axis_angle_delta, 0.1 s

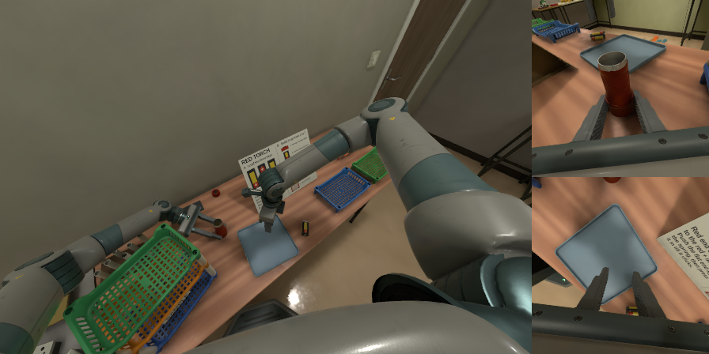R 446 -118 118, 1 1 -100, 86 -52 0, 45. L 513 90 19, -35 -81 -47, -92 39 0, 48. Base. Camera 132 -19 776, 64 -17 -75, -25 -97 0

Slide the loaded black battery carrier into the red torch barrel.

right position: -1.5 -4.4 -1.0; rotation: -0.02 0.01 1.00 29.1
left position: 0.0 0.0 0.0; gripper: 3.8
base: 0.0 0.0 0.0
